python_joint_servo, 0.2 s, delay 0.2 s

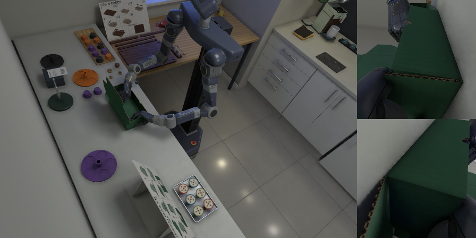R joints 57 14 -75 93 46 -37 -111, 552 -72 41, 88 -2 -47, 0 100 -5, 0, tips 18 37 107, 19 51 109, 7 44 63, -10 42 56, -22 42 51. L joints 84 20 -85 90 84 -48 -118, 526 149 37, 76 -16 -63, -8 94 -33, 15, tips 10 -34 122, 21 -64 125, 3 -64 127, -13 -65 123, -29 -64 110. Torso joints 634. Base. Camera 964 964 1334, -43 -44 -79, -84 52 16
right.servo_j([1.000, 0.244, -1.302, 1.631, 0.808, -0.653, -1.930])
right.gripper.move(0.000)
right.move_thumb(0.018, 0.037, 0.107)
right.move_index(0.019, 0.051, 0.109)
right.move_middle(0.007, 0.044, 0.063)
right.move_ring(-0.010, 0.042, 0.056)
right.move_little(-0.022, 0.042, 0.051)
left.servo_j([1.460, 0.343, -1.488, 1.575, 1.463, -0.839, -2.060])
left.gripper.move(0.015)
left.move_thumb(0.010, -0.034, 0.122)
left.move_index(0.021, -0.064, 0.125)
left.move_middle(0.003, -0.064, 0.127)
left.move_ring(-0.013, -0.065, 0.123)
left.move_little(-0.029, -0.064, 0.110)
torso.move(0.634)
base.move(0.000, 0.000, 0.000)

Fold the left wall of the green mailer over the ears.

right.servo_j([0.992, 0.250, -1.299, 1.629, 0.805, -0.650, -1.923])
right.move_thumb(0.021, 0.058, 0.092)
right.move_index(0.024, 0.031, 0.092)
right.move_ring(-0.011, 0.043, 0.056)
right.move_little(-0.021, 0.042, 0.051)
left.servo_j([1.453, 0.319, -1.474, 1.500, 1.516, -0.839, -2.161])
left.gripper.move(0.000)
left.move_thumb(0.016, -0.042, 0.121)
left.move_index(0.021, -0.058, 0.123)
left.move_middle(0.004, -0.057, 0.124)
left.move_ring(-0.013, -0.061, 0.121)
left.move_little(-0.027, -0.061, 0.109)
torso.move(0.632)
